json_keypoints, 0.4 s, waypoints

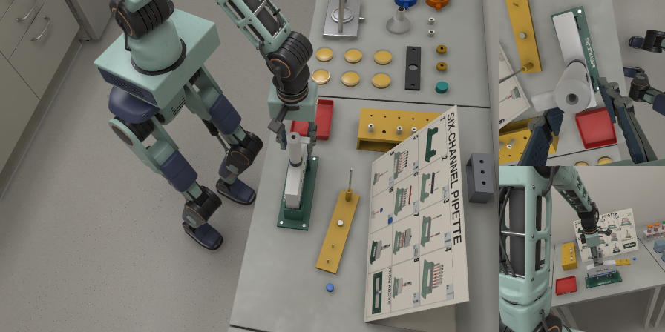R 469 -37 192, 0 0 -100, -93 -38 0, 50. Base. Camera 808 -535 1079, -38 37 -85, 83 55 -13
{"arm": {"points": [468.5, -37.6, 312.0, 500.9, -24.2, 192.0, 436.1, -50.5, 192.0]}, "base": [0.0, 0.0, 0.000]}

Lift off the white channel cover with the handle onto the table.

{"arm": {"points": [468.5, -37.4, 265.0, 500.9, -24.0, 145.0, 436.0, -50.4, 145.0]}, "base": [-0.2, -0.1, 0.000]}
